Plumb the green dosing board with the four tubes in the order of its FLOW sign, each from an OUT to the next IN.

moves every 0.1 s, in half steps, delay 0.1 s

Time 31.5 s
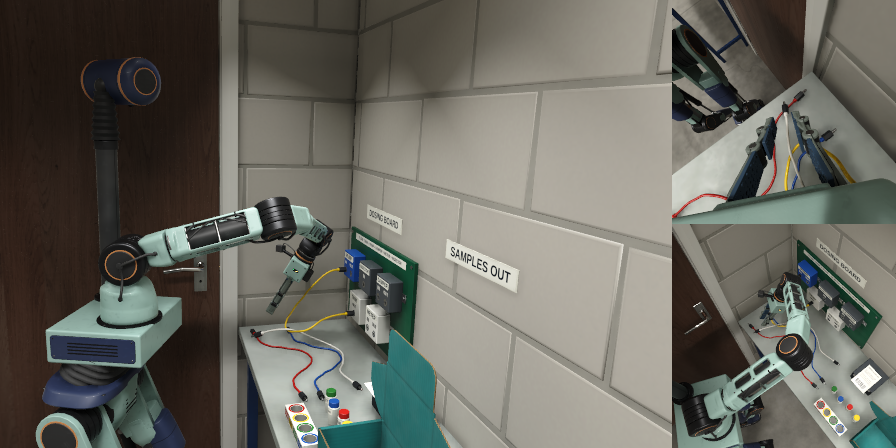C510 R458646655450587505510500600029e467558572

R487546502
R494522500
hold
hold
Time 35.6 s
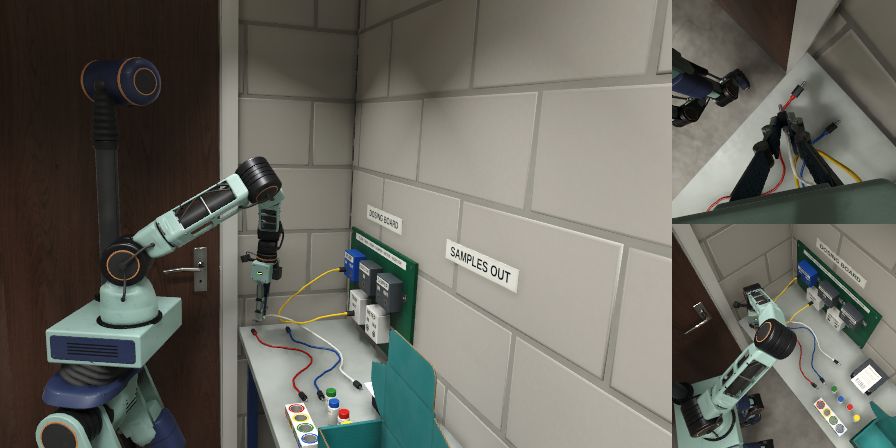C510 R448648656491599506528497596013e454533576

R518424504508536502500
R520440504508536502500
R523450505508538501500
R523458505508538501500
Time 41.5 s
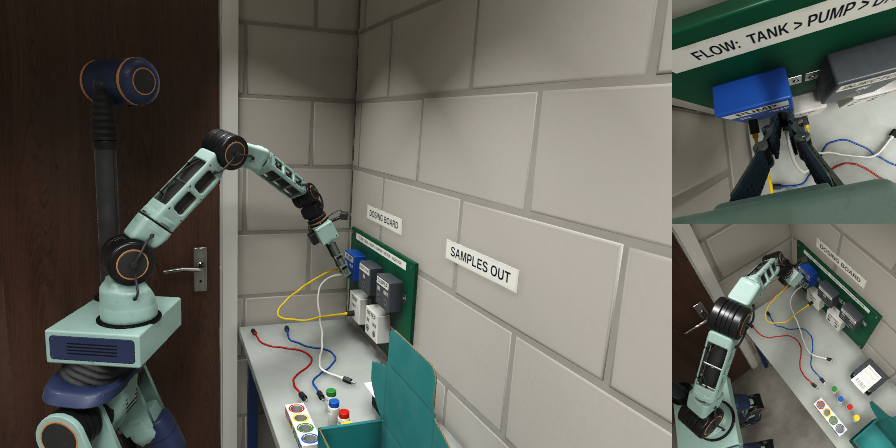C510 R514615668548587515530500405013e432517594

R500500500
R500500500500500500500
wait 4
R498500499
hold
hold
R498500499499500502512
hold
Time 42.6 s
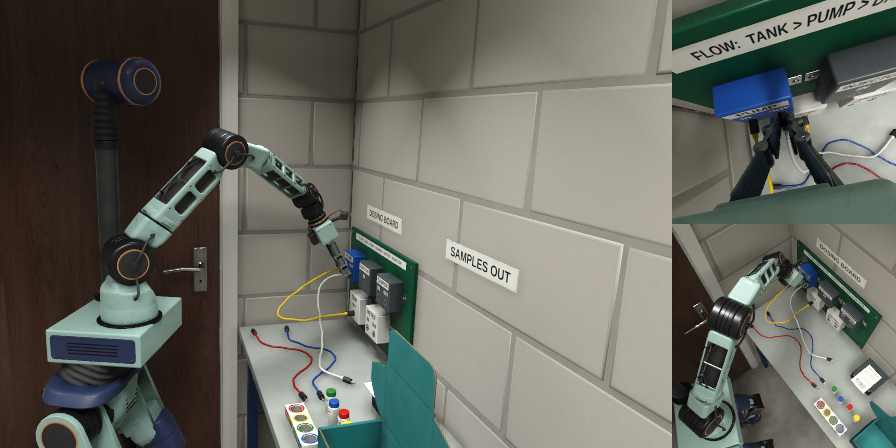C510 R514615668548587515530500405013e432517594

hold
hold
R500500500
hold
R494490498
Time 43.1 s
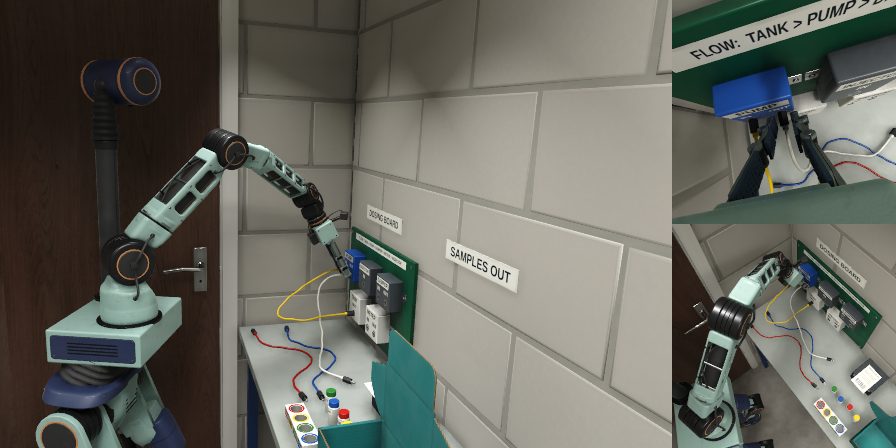C510 R514615668547587515530500405025e432517593

R483470495
R471446491500504500500
R462430488500510500500
R464434468500518500500
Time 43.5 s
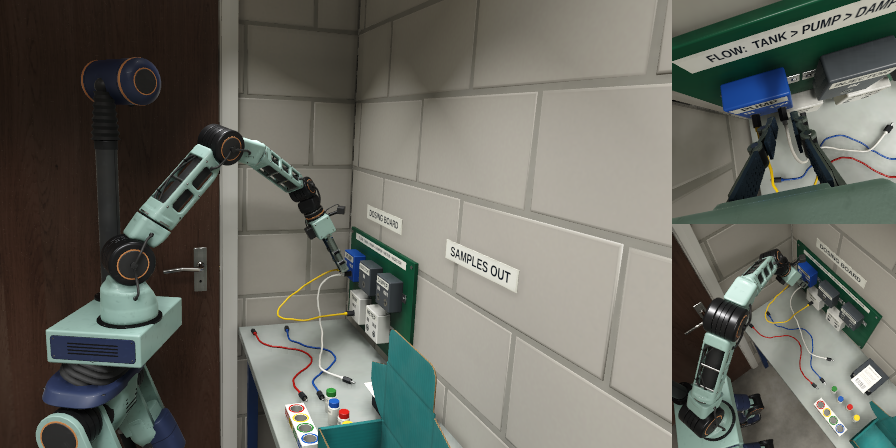C510 R511608666547587514529500404025e428513591

R477450434499528502500
R490472407499534502500
R499488397499534502500
R503496392499536502500e480478464
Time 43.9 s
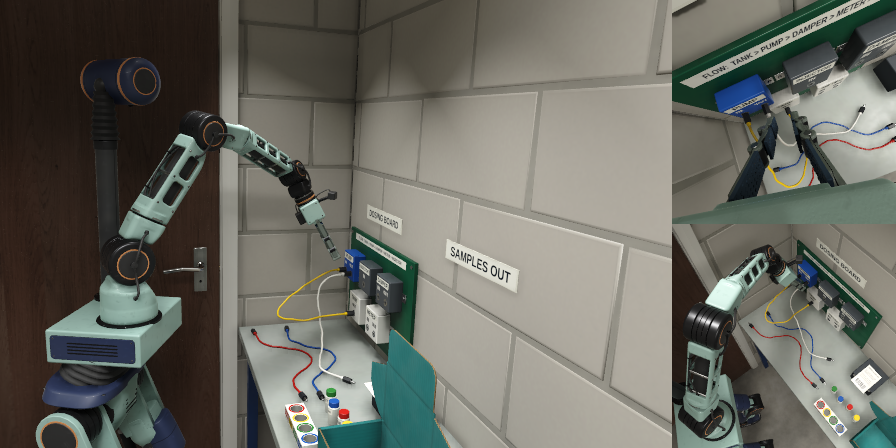C510 R505597654549587506510501401025e419505585

R505498392499534502500
R507502393499534502503
R505502392499534502500
R504510394499534502500
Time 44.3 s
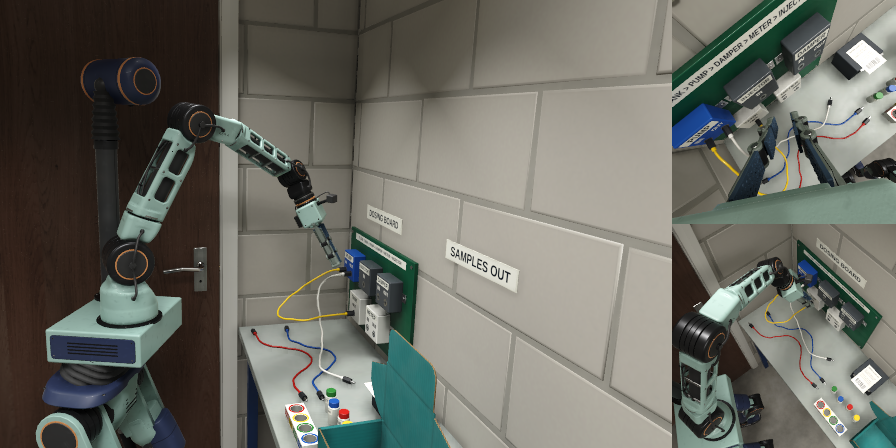C510 R506597630548588494484502401025e414501578

R504518394499534502500
R506536403499532504500
R505554411497532501500
R502576434497526501500
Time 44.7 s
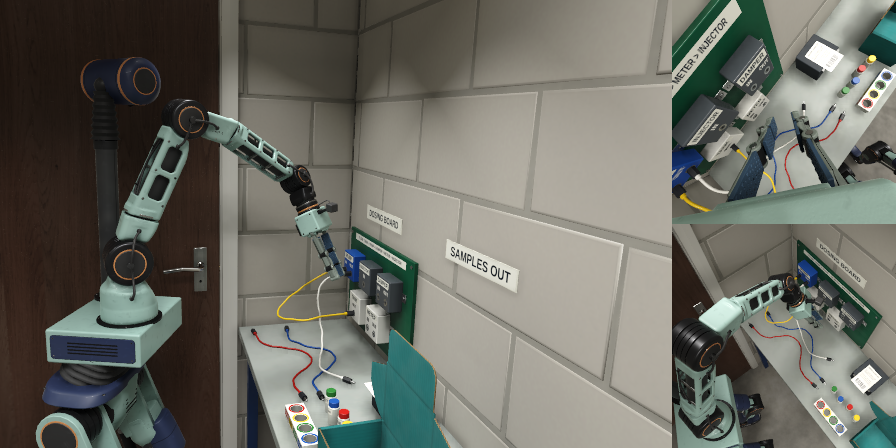C510 R507601607543589482460501408028e412499574

R501590458499520502500
R501600477500514500503
R501606492500510500500
R498604499500508500500
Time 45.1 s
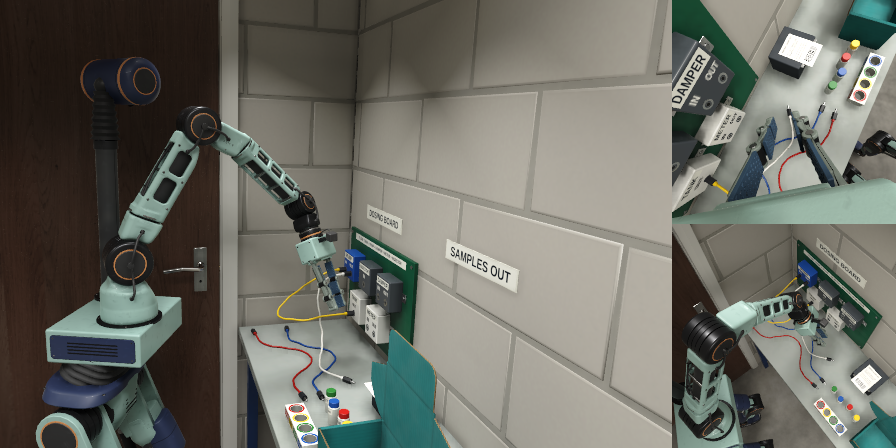C510 R508620596539589475445500416031e420504578

R501606498500506500500
R508602496500504500500
R513598492
R516580488
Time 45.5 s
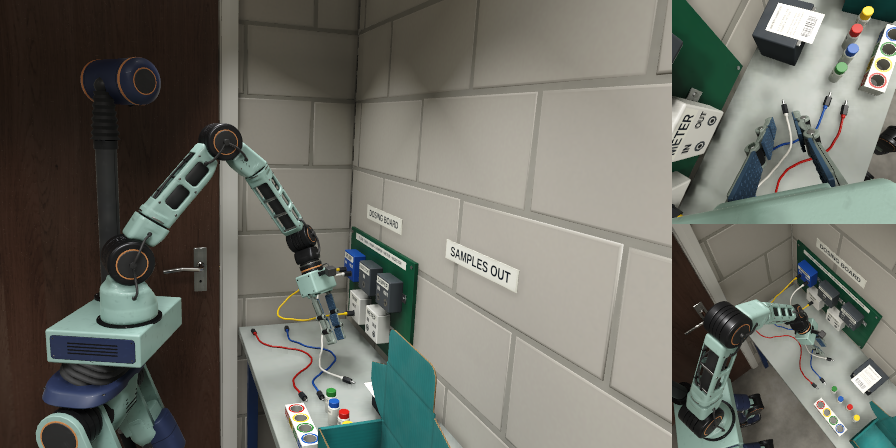C510 R508644595537589473441500419031e431514588

R512556489e531536514
R508532494e520520504
Re506508502
hold
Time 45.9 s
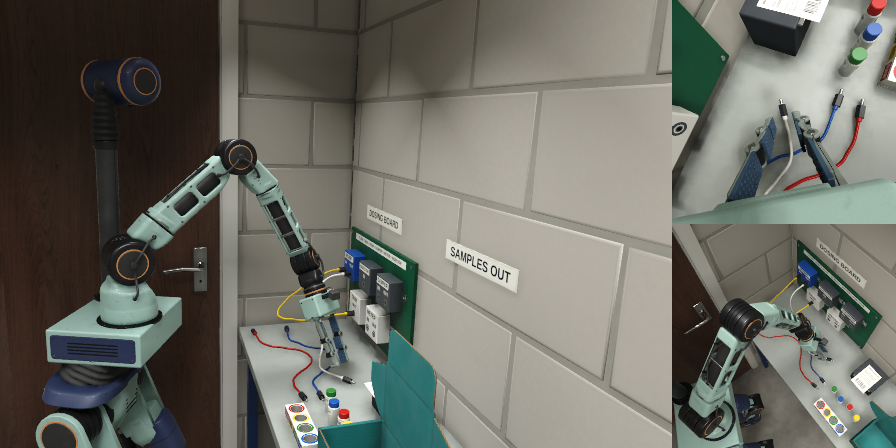C510 R511657593537589473441500419031e439522592

hold
hold
R500500500500502500500
hold
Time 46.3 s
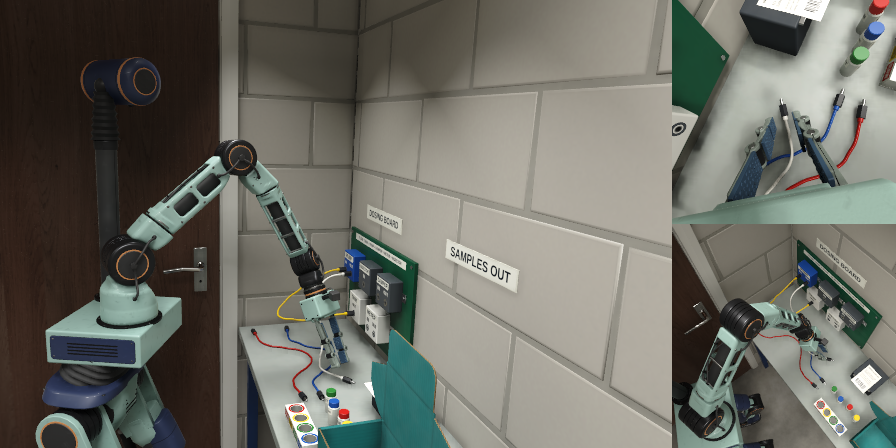C510 R511657593537589473441500419031e438522592

hold
R506514494501500503500
R514528490
R519538487
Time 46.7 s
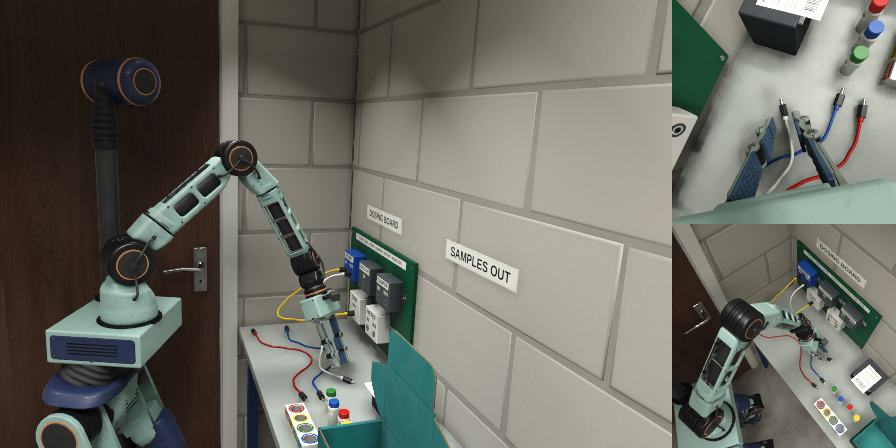C510 R511658593537589473441500420031e439523592

R516538488502500501500
R512530489
R509518492
R504508499500500500500
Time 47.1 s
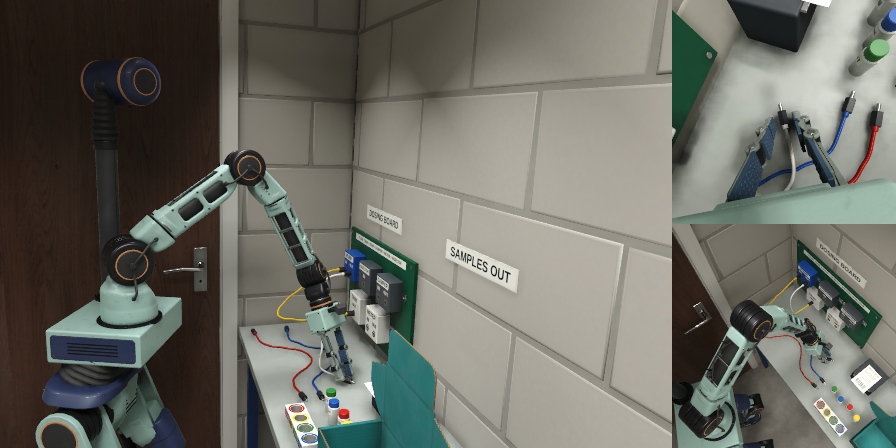C510 R515666590536590474440500420031e444529593

hold
hold
hold
R500500500500500500469
hold
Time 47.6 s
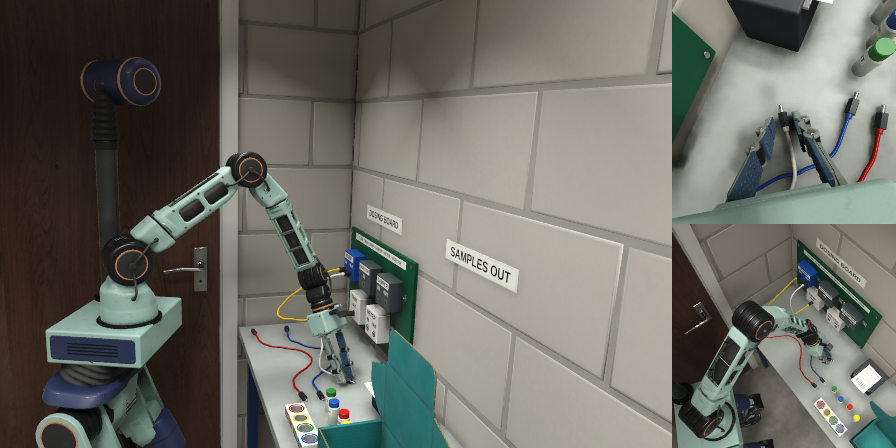C510 R516667590536590474440500420031e445530593

hold
hold
hold
hold
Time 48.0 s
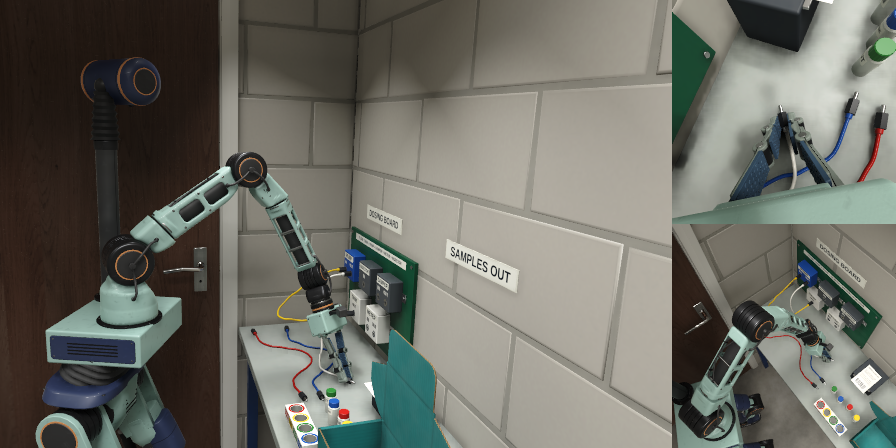C510 R516667590536590474440500420014e445530593

hold
hold
hold
hold
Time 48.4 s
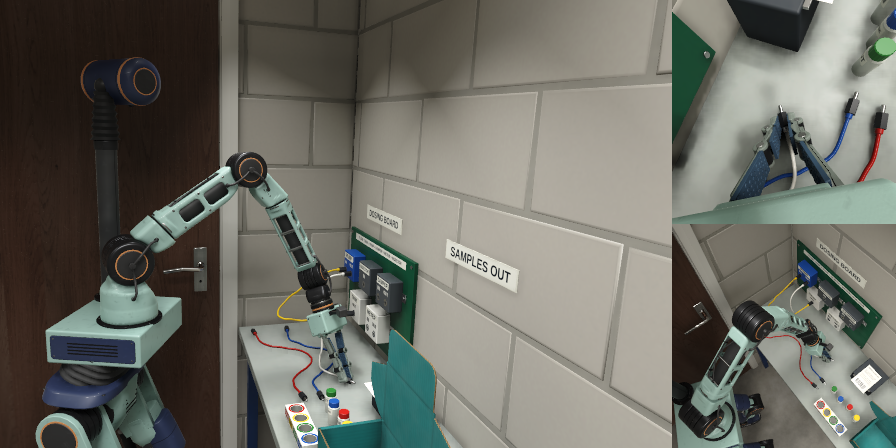C510 R516667590536590474440500420013e445530593

R500474500500498500500
R500448500500494500500
R499420502500490500500
R501404504500486500500
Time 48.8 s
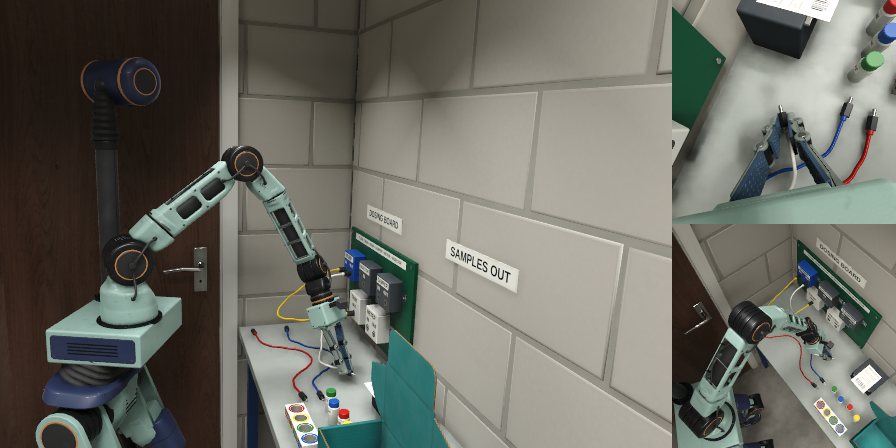C510 R515659590537590475443500418013e443526591

R501394511500480500500
R501396515500474500500
R502406520500468500500
R503416522500464500500
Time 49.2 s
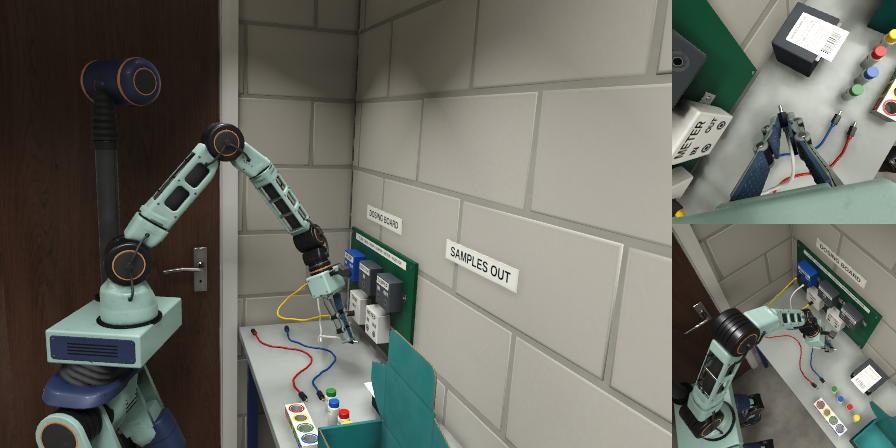C510 R516636593541589482458501409013e433512580

R504432527500464500500
R504442528500464500500
R504454528500464500500
R504460528501464498500
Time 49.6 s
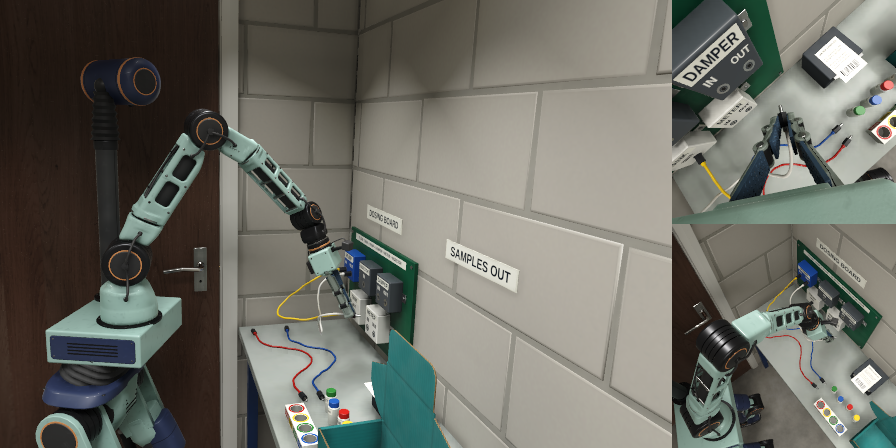C510 R516622598544589493484500401013e425505570

R507464530501462498500
R508468528500462500500
R512476529500462500500
R516486528500464500500e519506466
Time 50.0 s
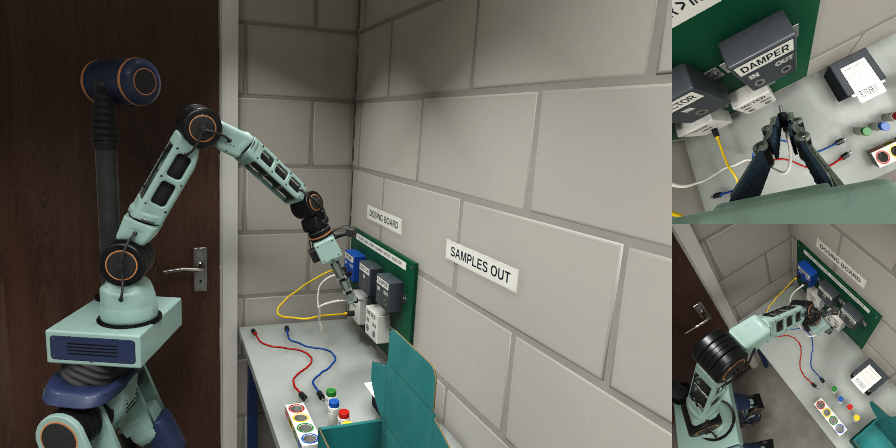C510 R518614605545589506512500401013e423503564

R521500521501474498500e527512473
R519510512501484498500e526514485
R512508508500490500500e514510494
hold
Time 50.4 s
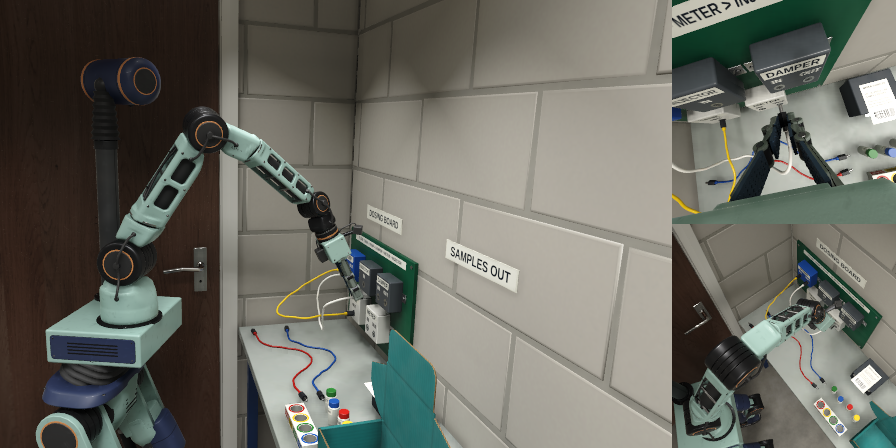C510 R522614609544589514530500404013e427505559

hold
hold
hold
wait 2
R511500497501502498500
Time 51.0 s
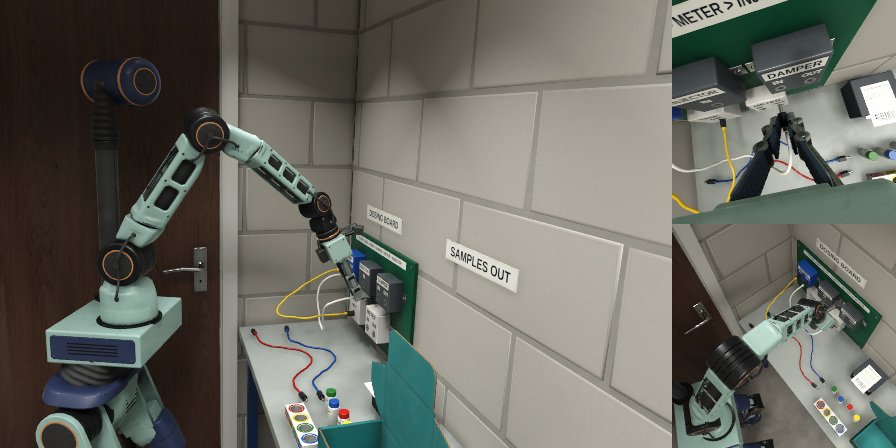C510 R522614609544589514530500405013e428505559

R523500495
R528500498
R526500504
R523500507
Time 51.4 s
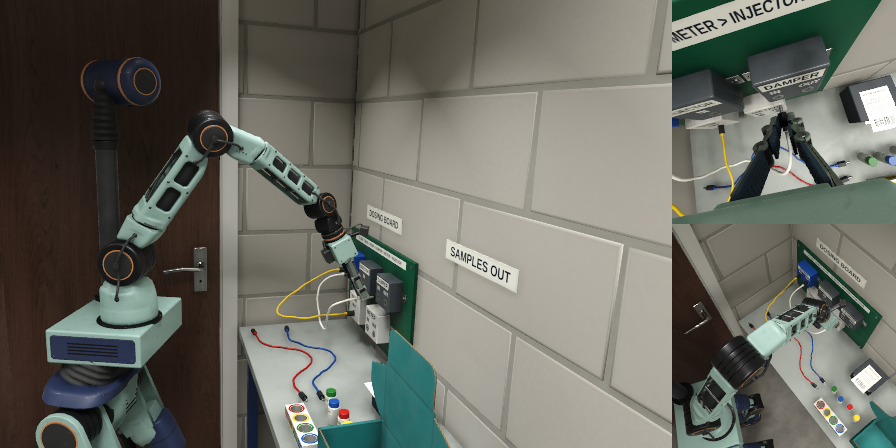C510 R527614608545588514530500404013e430507559

R521500507
R521500507501500498500
R521498507501500496500
R527498509502500494500
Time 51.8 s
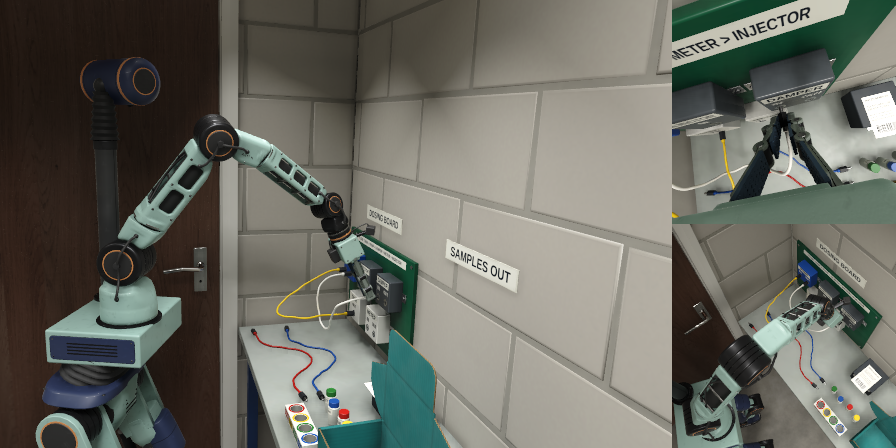C510 R530614610545588514529500404013e434509559

R530496510502500492500
R534496511503500490500
R542494513505500491500
R540494513505500491500
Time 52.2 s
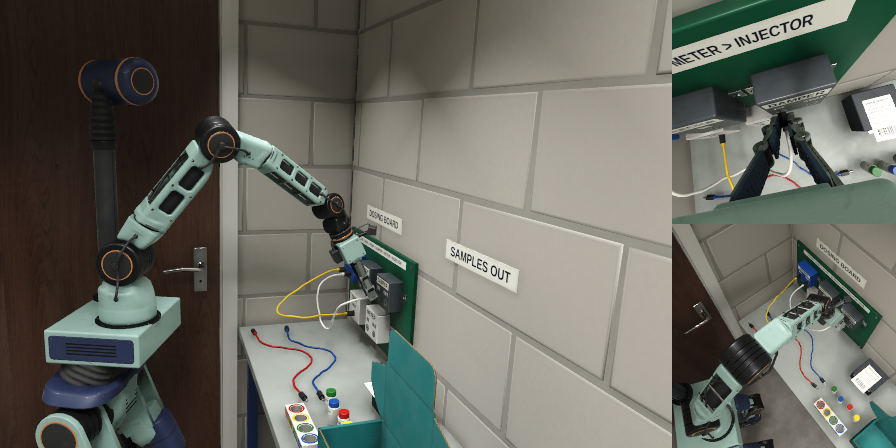C510 R532614610546588513529500404013e435510560

R532494510
R519496506502500492500
R508498502501500496500
R502498501501500498500
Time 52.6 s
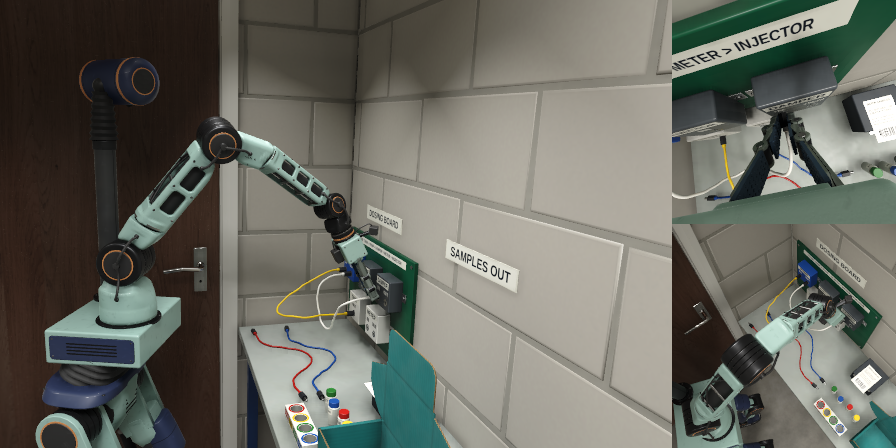C510 R533614610545588514529500404013e436511560

R498498499500498500500
hold
R498498499500500500500
hold
hold
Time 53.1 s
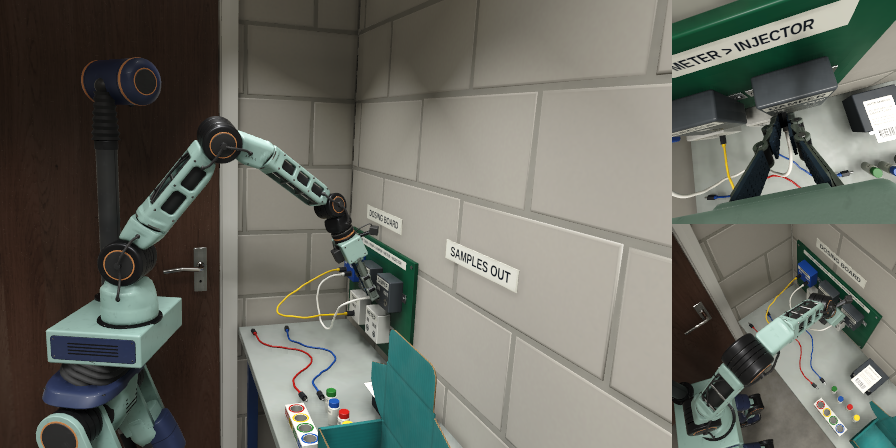C510 R533614610545588514529500404013e435510560

R498500499500500500512
hold
hold
hold
R494490498
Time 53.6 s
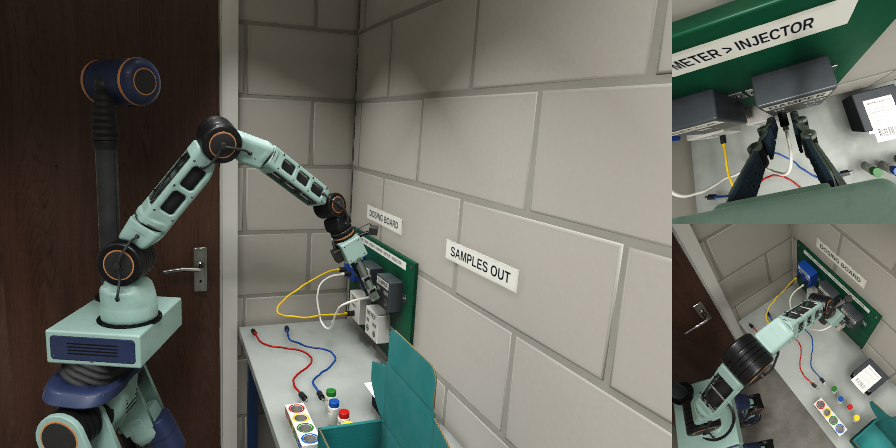C510 R532614610545588514529500404025e435510560

R485470495
R471448491500506500500
R464430488500514500500
R461436483500524500500
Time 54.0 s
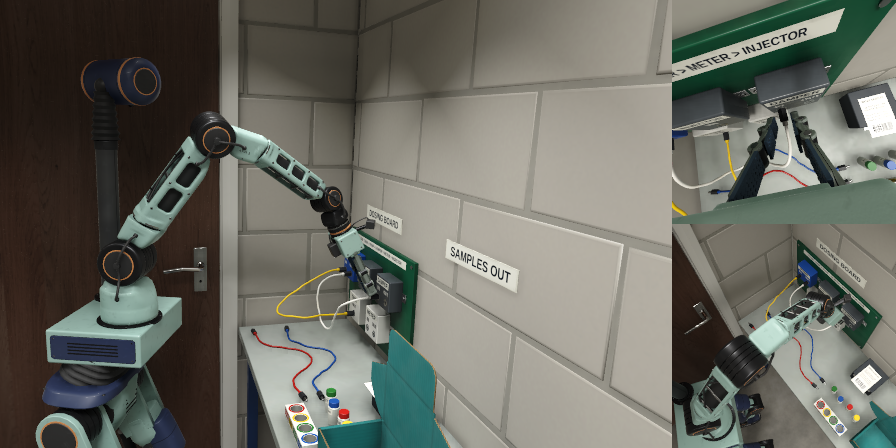C510 R529608609545588513527500404025e430506559

R465458478499532502500
R470478476499536502500
R471490472500536500500
R472492470498536499500
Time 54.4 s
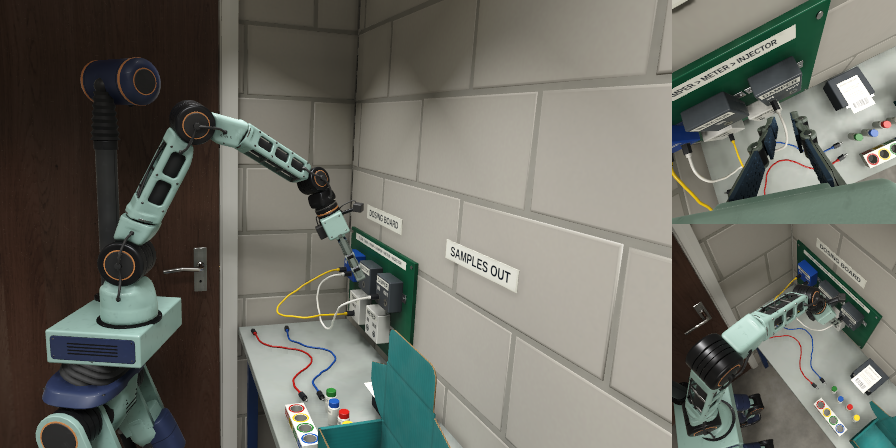C510 R521598605547588503506501400025e419500562

R472494470497536501500
R471496472499538502500
R472500470500538500500
R472500468500536500500
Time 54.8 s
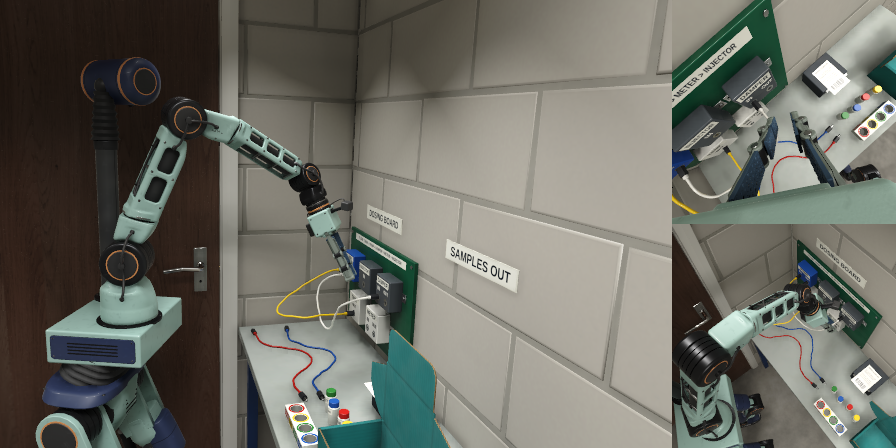C510 R515597599546588490478500402025e413498565

R472498470500536500500
R472500470499538502503
R471504472499538502503
R473508473498536499500
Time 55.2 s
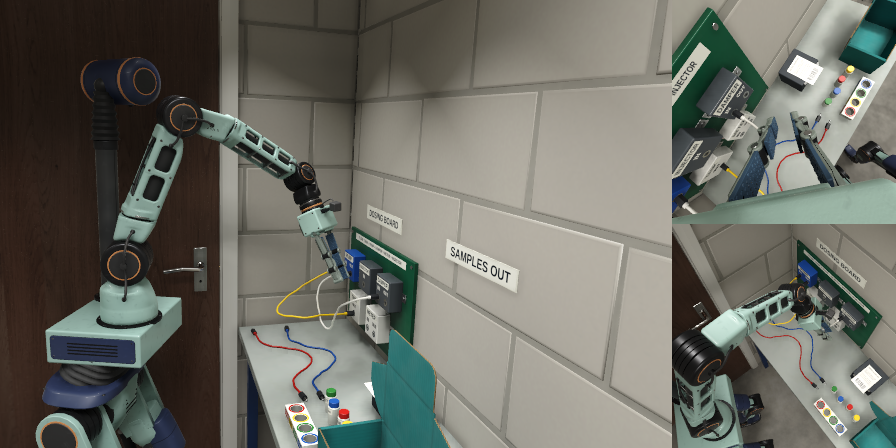C510 R508596592541589478451501413027e411498566

R472510470498536499500
R473516473500536500500
R473524473500538500500
R475534473499536502500
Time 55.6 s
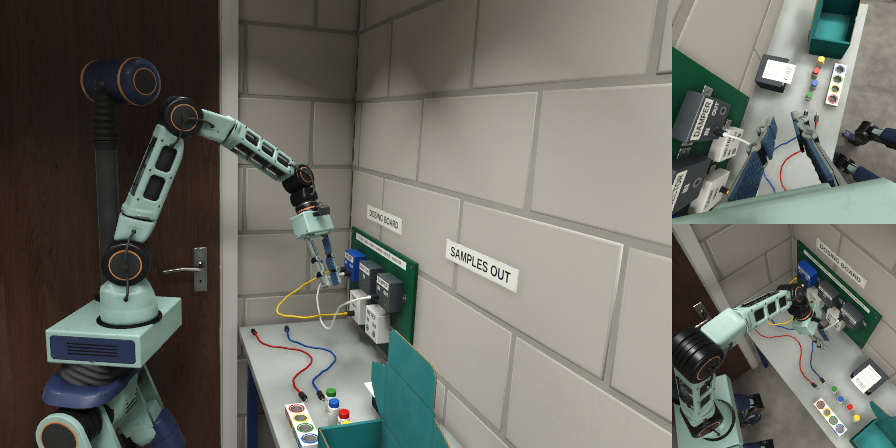C510 R502599586534588467429501429028e411498567

R474546475499536502500e530512503
R478566478500534500500
R486586485500530500500
R492600493500524500503
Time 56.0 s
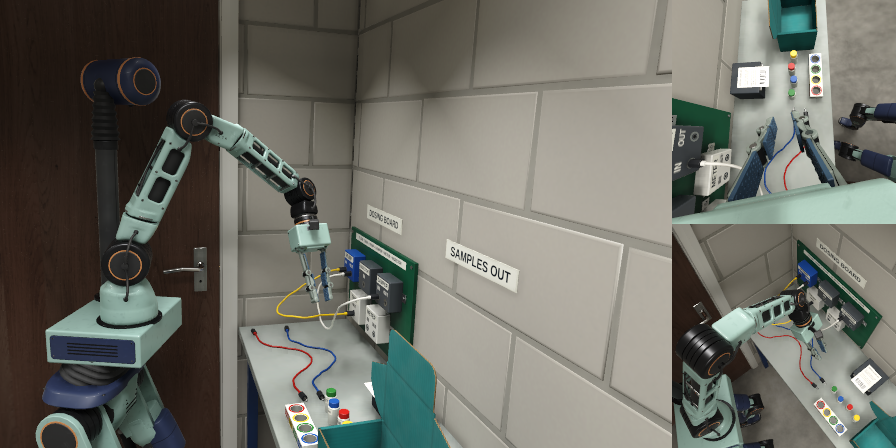C510 R497609580523588459413500451028e417500569

R497606497500516500503
R499604497502512501500
R499604497502510501500
R502600492500508500500
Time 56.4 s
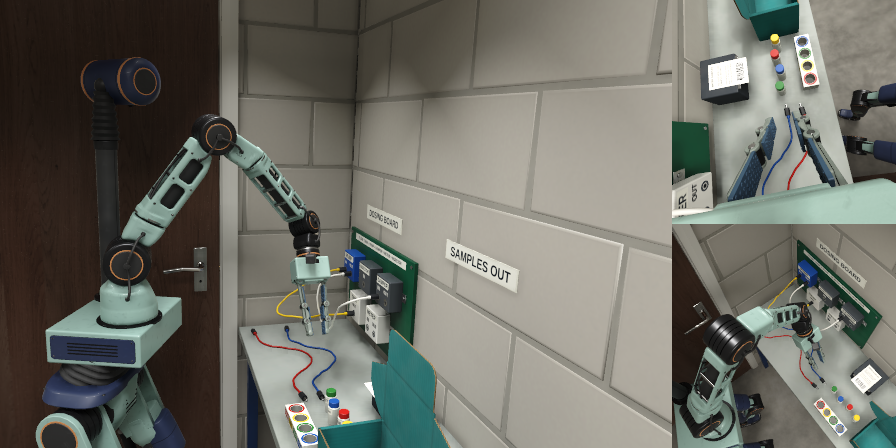C510 R496632579516589456406500465031e431509575

R505598485
R506578481
R505556485503500499500
R503532490
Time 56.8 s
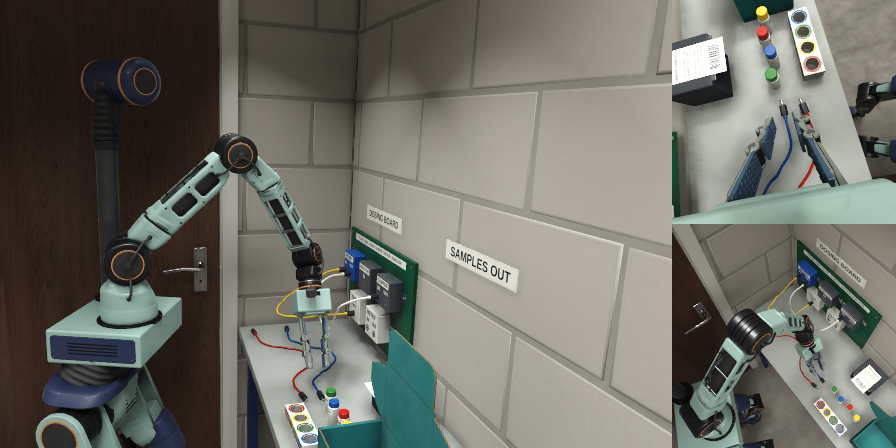C510 R497653576514588455405499468031e442520581

hold
hold
hold
hold
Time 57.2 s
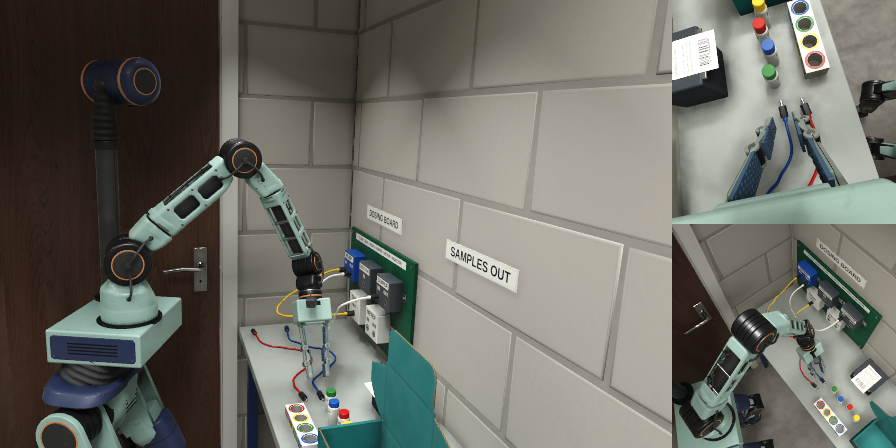C510 R497657575515589456405500468031e443522581

hold
R502514494e512510495
R506530489
R508540482
R508540482
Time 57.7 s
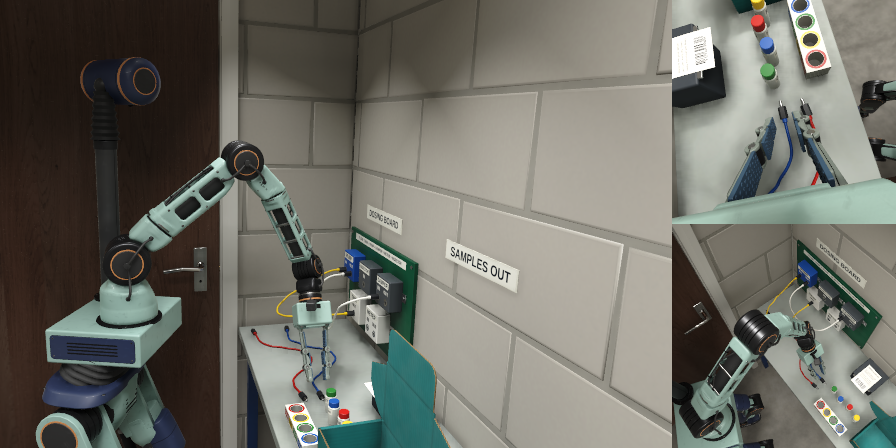C510 R498660573515589456405500468031e446524581

R505528485
R502518492
hold
hold
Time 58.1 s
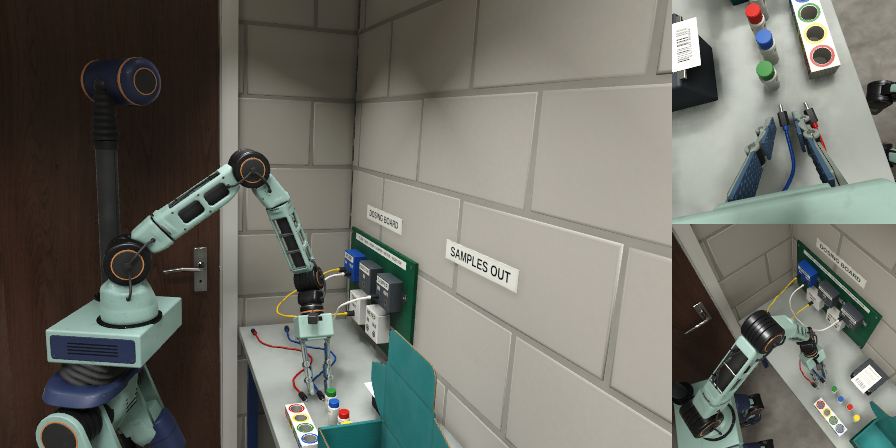C510 R499667570515589456405500468031e449528582

R500500500
R500500500500500500469
hold
hold
hold
